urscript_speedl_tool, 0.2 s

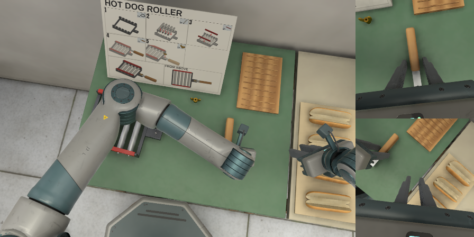R 353 912 181, -13 94 32, 92 0 39, 24. L 164 1042 222, 6 93 37, 99 0 -15, 46. Base. Camera 1911, -1 96 30, 100 1 0

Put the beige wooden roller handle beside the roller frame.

speedl(in_tool([0.000, 0.000, 0.000, 0.00, 0.00, 0.00]), a=5) # right
rq_move(206) # right
speedl(in_tool([0.000, 0.000, 0.000, 0.00, 0.00, 0.00]), a=5) # left
rq_move(225) # left
set_base([0.000, 0.000, 0.00])
